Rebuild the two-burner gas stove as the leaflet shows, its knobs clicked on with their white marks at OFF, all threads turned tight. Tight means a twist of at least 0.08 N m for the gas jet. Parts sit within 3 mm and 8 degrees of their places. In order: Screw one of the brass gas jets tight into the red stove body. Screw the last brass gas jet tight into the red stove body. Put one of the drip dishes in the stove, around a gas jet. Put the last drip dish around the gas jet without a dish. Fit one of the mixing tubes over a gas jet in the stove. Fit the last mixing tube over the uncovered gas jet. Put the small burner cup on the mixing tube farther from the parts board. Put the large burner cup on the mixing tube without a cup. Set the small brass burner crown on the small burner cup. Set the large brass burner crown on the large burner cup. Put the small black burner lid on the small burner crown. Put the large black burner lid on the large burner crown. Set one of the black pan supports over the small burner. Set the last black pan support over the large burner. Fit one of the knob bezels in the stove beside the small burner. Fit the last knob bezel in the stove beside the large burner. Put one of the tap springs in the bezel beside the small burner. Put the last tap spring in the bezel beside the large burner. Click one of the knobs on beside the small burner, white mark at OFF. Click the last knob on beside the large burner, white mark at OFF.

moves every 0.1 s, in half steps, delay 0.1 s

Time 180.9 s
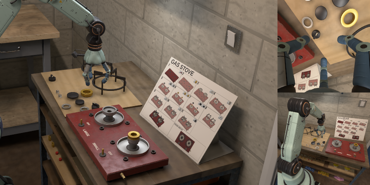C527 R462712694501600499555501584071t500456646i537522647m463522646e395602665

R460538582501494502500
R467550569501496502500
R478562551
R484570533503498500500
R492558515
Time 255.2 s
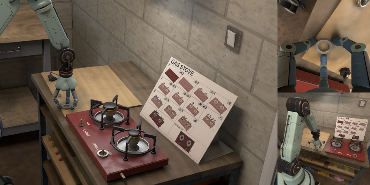C527 R435739678501600500587499549044t500471647i527516647m475515647e394601663

Rt500506500i495497500m505497500
Rt500506500i495497500m505497500
Rt500502499i497498499m503498499
Rt500506497i492495496m507496496
Rt500509496i487493494m512493494
Rt500511496i486492494m513492494
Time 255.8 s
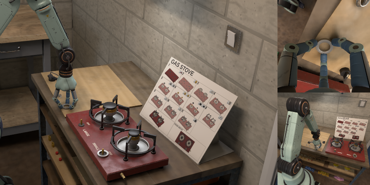C527 R435739678501600500587499549036t500475647i524514647m478513647e394601663

R500500500i487493495
hold
hold
R500482500
R502460499
R505438488
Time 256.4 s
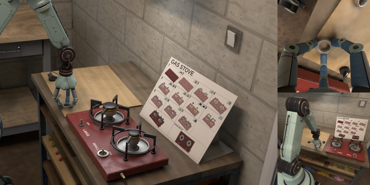C527 R435735678501600500587499549036t500476647i524514646m478513646e391599662

R510422475
R519424455
R530436434
R537458420
R539476413
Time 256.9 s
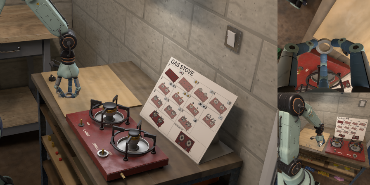C527 R441718664501600500587499549036t500476647i524514646m478513646e381592653

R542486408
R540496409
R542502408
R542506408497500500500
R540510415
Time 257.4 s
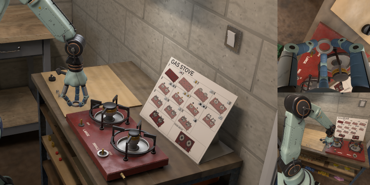C527 R452716639500600500587500549036t500476647i524514646m478513646e388595646

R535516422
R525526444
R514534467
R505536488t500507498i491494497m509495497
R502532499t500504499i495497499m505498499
